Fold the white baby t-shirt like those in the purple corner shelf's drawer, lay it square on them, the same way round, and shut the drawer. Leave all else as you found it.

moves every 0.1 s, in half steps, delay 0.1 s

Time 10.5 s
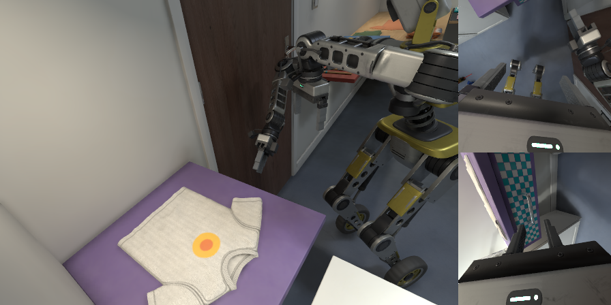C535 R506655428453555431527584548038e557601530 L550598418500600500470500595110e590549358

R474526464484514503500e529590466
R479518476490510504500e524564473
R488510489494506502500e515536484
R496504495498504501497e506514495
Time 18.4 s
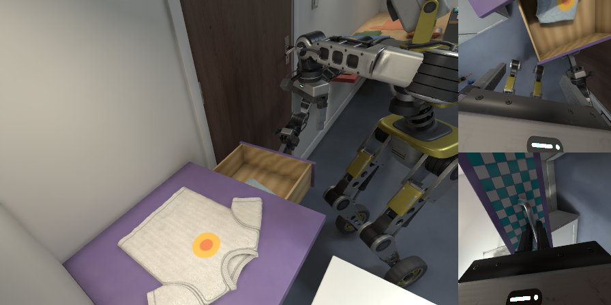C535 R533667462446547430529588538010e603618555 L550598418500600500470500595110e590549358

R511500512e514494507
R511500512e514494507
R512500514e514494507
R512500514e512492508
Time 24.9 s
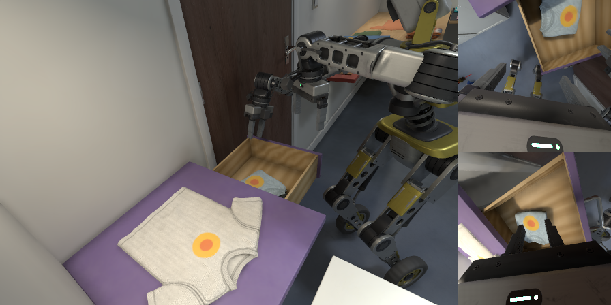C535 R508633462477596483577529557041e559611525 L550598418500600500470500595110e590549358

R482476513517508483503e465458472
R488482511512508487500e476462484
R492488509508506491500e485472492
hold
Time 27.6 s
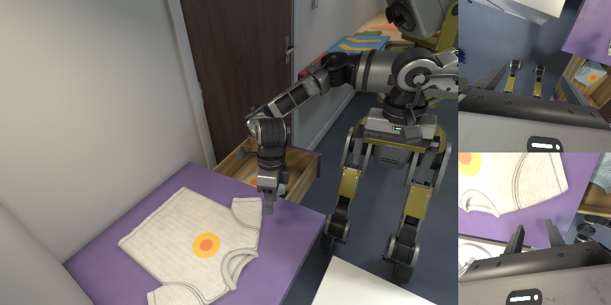C535 R514629359494599487528514595044e515603433 L578598353500600500415500553110e647549332

B505501530
R498500501500500500500 B503500519
R497500503 L498500501 B503500506
B511500489
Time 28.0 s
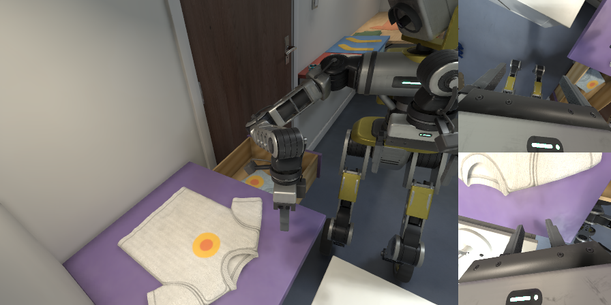C535 R519629351495599487522514597044e515603425 L583598348500600500412500548110e653549332

B526499472
R497504500 L495502497 B540498458
B548498451
B546498453
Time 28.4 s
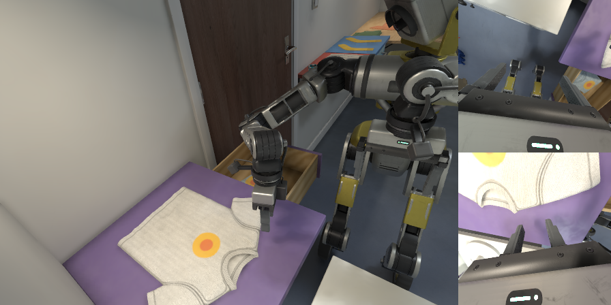C535 R505629352493599487531514594044e509603425 L568598343500600500417500556110e640549323

B535499464
B518500481
hold
R503496500 L507498502 B499500500
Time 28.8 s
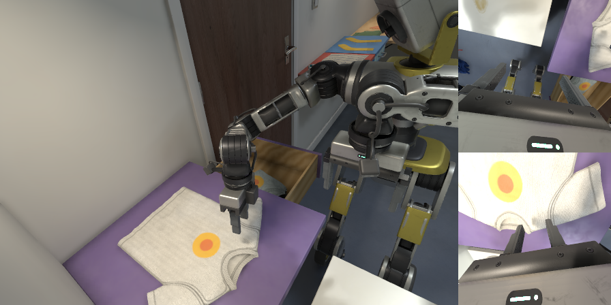C535 R491629353493599488539514591044e501603426 L554598338500600500422500563110e620549310

L503500500 B500499499
B503499497
B504500496
B506501494
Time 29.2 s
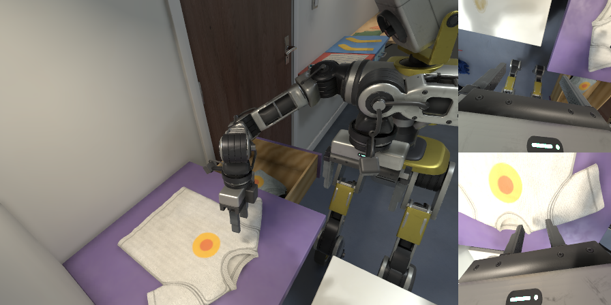C535 R490629353492599488539514591044e500603426 L553598338500600500423500563110e619549310

B507500493
B507500493
B508500492
B509500491
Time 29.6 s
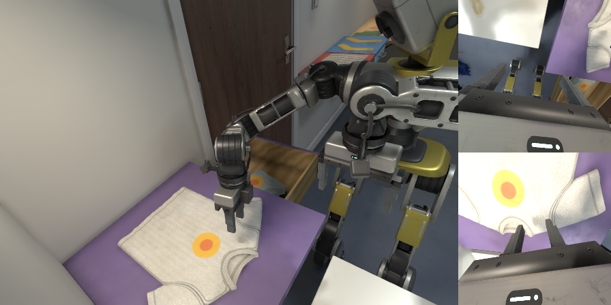C535 R488629354492599488541514590044e499603426 L550598338500600500424500565110e616549308

B509500490
B509500490
B510500490
B511500489
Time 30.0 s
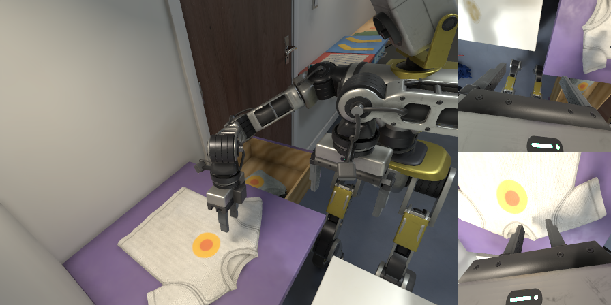C535 R483629354492599488544514589044e497603427 L545598337500600500426500567110e610549305

B511500489
B511500489
B511500489
B510500488
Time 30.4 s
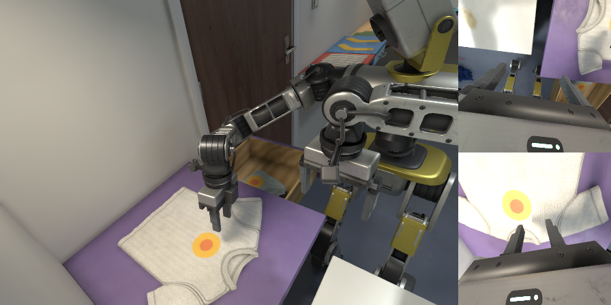C535 R478629355491599488547514587044e494602427 L539598335500600500429500570110e602549301

B510499489
B510499489
B510500490
B510500490
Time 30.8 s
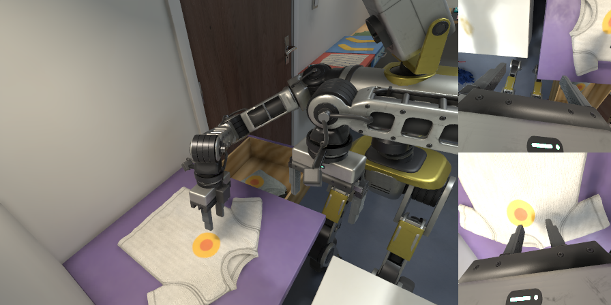C535 R473629357491599489550514586044e492602428 L534598335500600500431500572110e597549299

B509500491
B508500491
B507500492
B507500493
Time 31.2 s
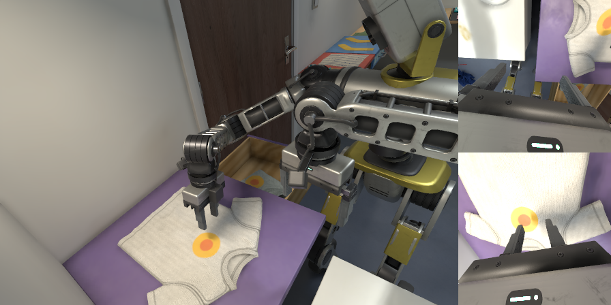C535 R470629358491599489552514584044e490603429 L529598334500600500433500574110e591549297

B506500494
B505500495
B504500496
hold
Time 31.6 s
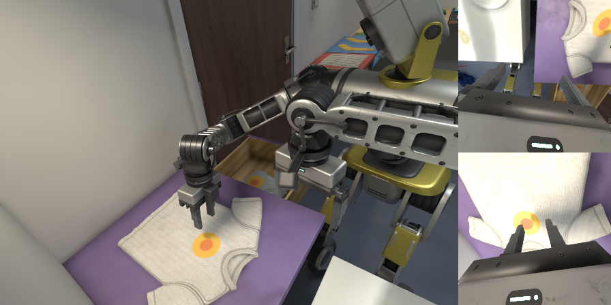C535 R467629359491599489553514583044e488603429 L527598334500600500434500575110e587549295

B502500498
hold
hold
hold
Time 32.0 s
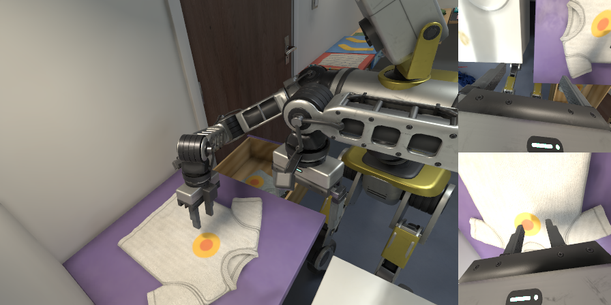C535 R466629359491599489554514583044e488602429 L526598334500600500434500575110e586549295

B501500499
B502500498
B503500497
B503500497
B503500497
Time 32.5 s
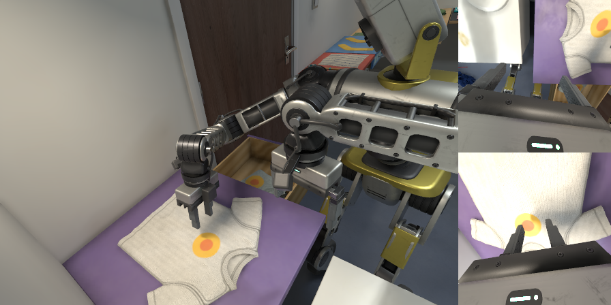C535 R466629359490599489554514583044e488603429 L525598334500600500435500576110e585549294

B503500496
B504500496
B505500495
B505500495
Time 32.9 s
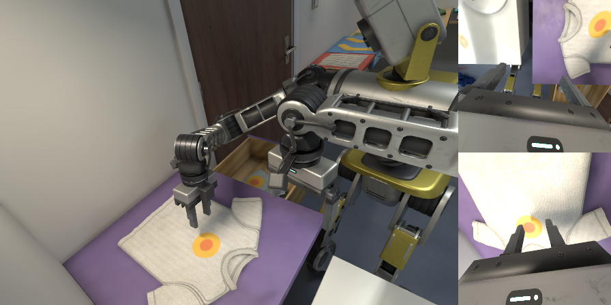C535 R464629360490599489555514582044e487602430 L523598334500600500436500576110e582549293

B505500495
B505500495
B505500495
B505500494
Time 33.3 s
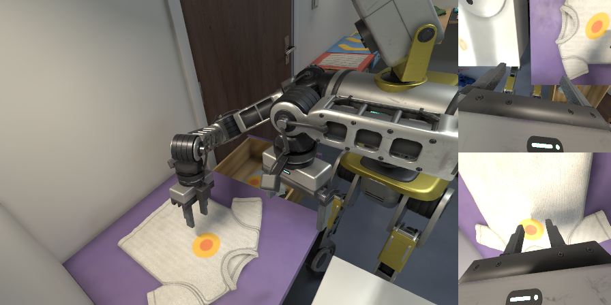C535 R462629360490599490556514581044e486602430 L520598334500600500437500577110e579549292

B505500494
B506500494
B506500495
B499500501
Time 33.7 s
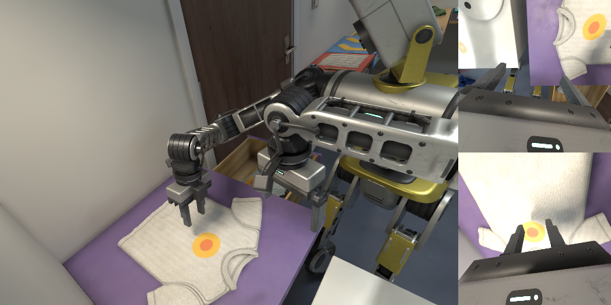C535 R460628361490599490558514580044e485603430 L518598333500600500438500578110e576549291

B490498509
B486497513
hold
hold
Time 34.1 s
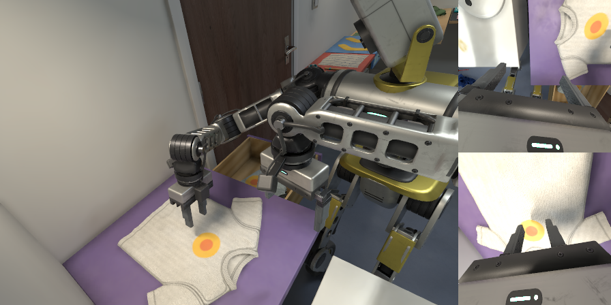C535 R462629361490599490556514581044e486603430 L521598334500600500437500577110e580549293

hold
hold
hold
hold
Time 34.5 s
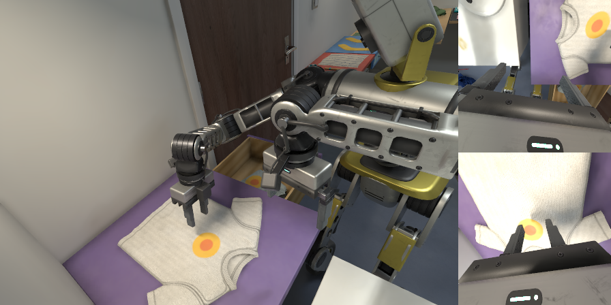C535 R462629361490599490556514582044e486603430 L521598334500600500436500577110e580549293

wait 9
B499500501
B497500503
B495500505
B495500506
B500500500
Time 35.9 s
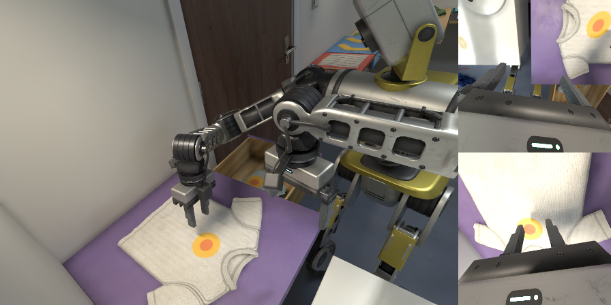C535 R463629360490599489555514582044e486603430 L522598334500600500436500577110e582549294

R497502503 L497504500500504500500
R491504511e496492511 L490510504500510500493
R489502518502502499500e495486518 L488516508500516500500
R486502518502502499500e495484518 L488520508500522500495
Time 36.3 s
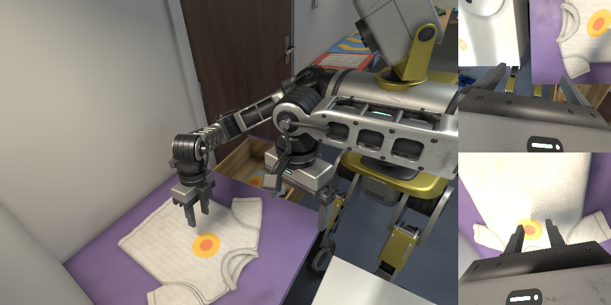C535 R462629362490599490556514582044e486601432 L521599335500600500440500580103e580550295

R483506520e495484518 L484526509500526500500
R480506526503500497500e494480524 L480530510500530500494
R477504528503502497500e496482522 L480530510500532500500
R477506528503502497500 L481532512500532500494
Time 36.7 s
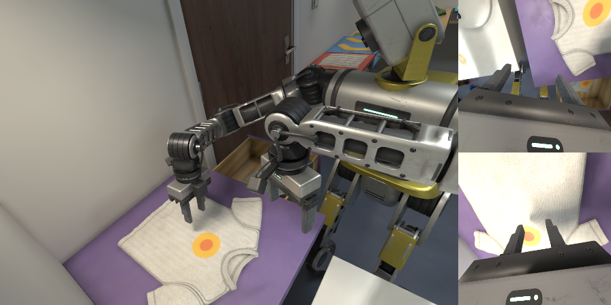C535 R459630367492599492556512582044e485597437 L518605337500600500457500590092e576554296

R478506527 L480530510500530500500
R478506527502502499500 L478530511500530500494
R477506528503502497500 L478530511498532501500
R478508530 L481532512500532500495
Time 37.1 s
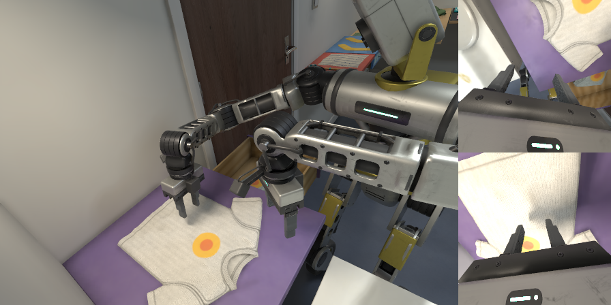C535 R454631372493599493558510581044e485597440 L514611339500600500476500597080e573558298

R480506528503502497500 L480530510500532500500
R478506527503502497500 L479530513501532502494
R478506527503502497500 L478530511501532502500
R478506530 L481532512500532500494
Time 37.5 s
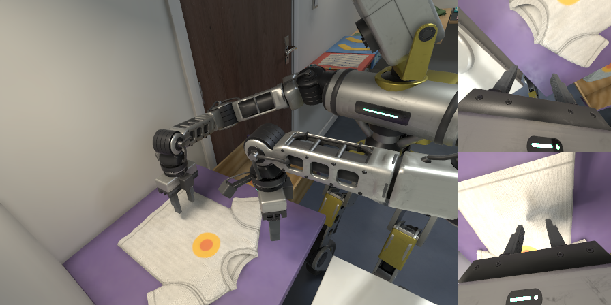C535 R449633379495600495559507581044e485596443 L509618342500600500503500600069e569564302

R478506530503500497500 L480530510498530501500
R478506527503502497500 L480530510498530501494e485512519
R478506527503502497500 L480530510500532500500
R477506528 L479530513500532500494
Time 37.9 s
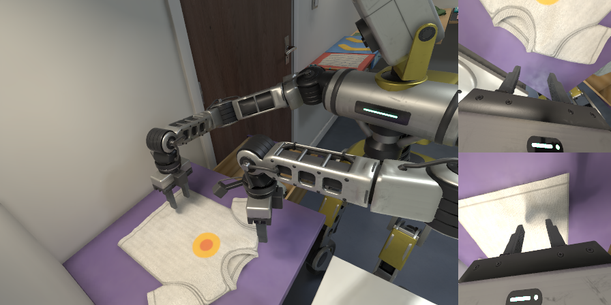C535 R445634384497600497560504580044e485595444 L505624344500600500524500597057e566566305

R477504528502502499500 L478530511500532500500
R478504527503502497500 L480530510500532500496
R480506526 L481530512500530500500
R483506523502502499500 L481526509500526500500
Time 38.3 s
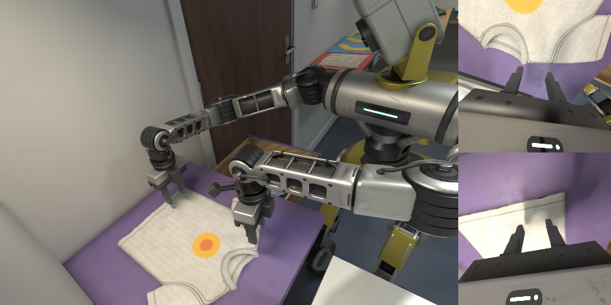C535 R440635390499600499561502579044e485594446 L500631346500600500546500589047e563571310

R486504520502502499500 L485520508500520500500
R488502513 L490514506500516503500
R494502508 L494510502500510503500
R497500503 L498504501500504500497
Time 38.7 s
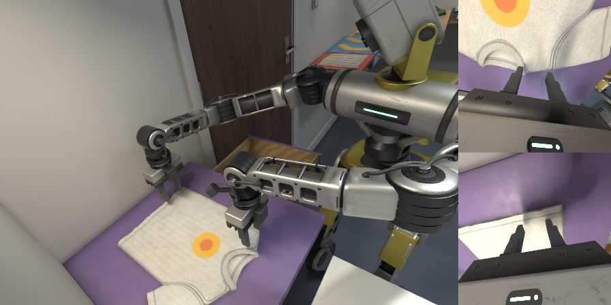C535 R437636394500600500561501579044e485594447 L497635348500600500560500580047e560574314

L500500500
hold
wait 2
R500508500 L500506500
R498516501502500499500 L498514501
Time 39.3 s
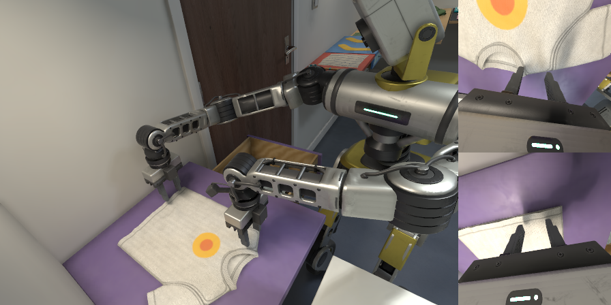C535 R437636395500600500561501579044e485594447 L497636348500600500562500579044e560574314

R497518503 L498520501
R497518500 L500518503
R497518500 L501518502
R497516500 L500516503500498500500
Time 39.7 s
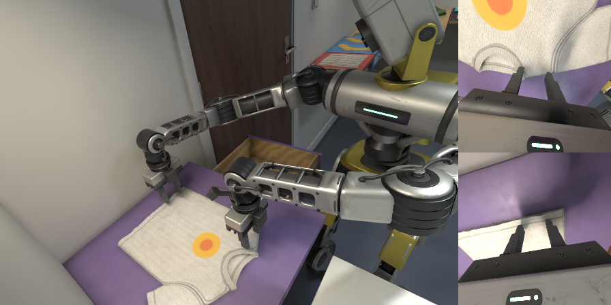C535 R436639395500600500561500579044e485595446 L497639348500600500562500579044e560576314

R498510501 L498510501
hold
hold
hold
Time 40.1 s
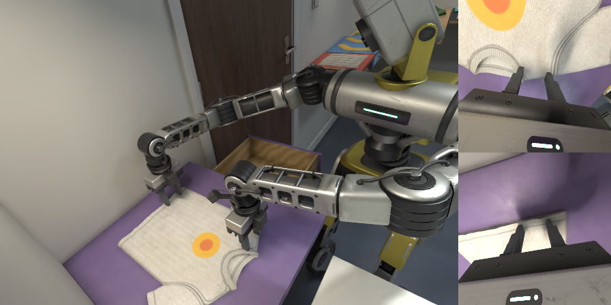C535 R436642395500600500561500579044e486595446 L497641348500600500561500579044e560578315

R500500500 L500502500
R500504500 L500504500
R500506500 L500506500
R500506500 L500506500
R500506500 L500506500
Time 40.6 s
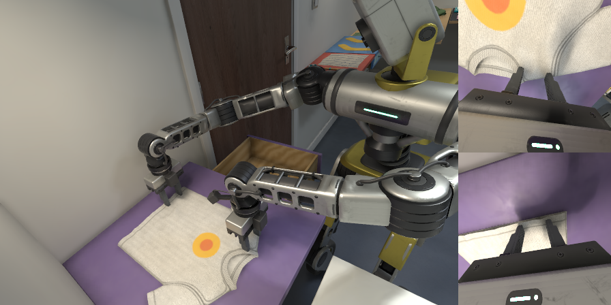C535 R436642395500600500561500579044e486596446 L497642348500600500561500579044e560578315

R500508500 L500506500
R500508500 L500506500
R500510500 L500506500
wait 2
R500508500
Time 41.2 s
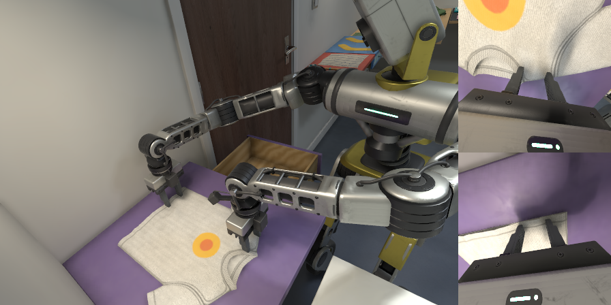C535 R436643395500600500561500579044e486596446 L497643348499600500561501579044e560578315

hold
hold
R502508499500500500496 L500506500500500500496
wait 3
R500508500500500497496 L502506499502500499496
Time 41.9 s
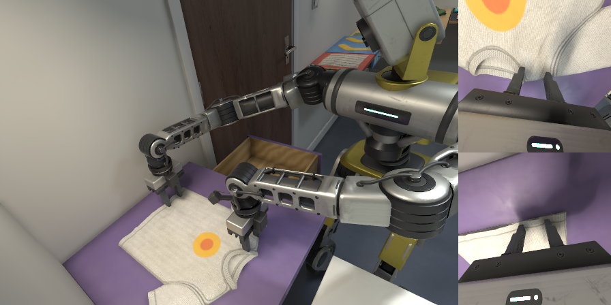C535 R436643395499600500561500579040e486596446 L497643349499600500561501579040e560578315

hold
R500510500500500500497 L500506500500500497497
hold
R500508500500500500497 L501506502500500500497
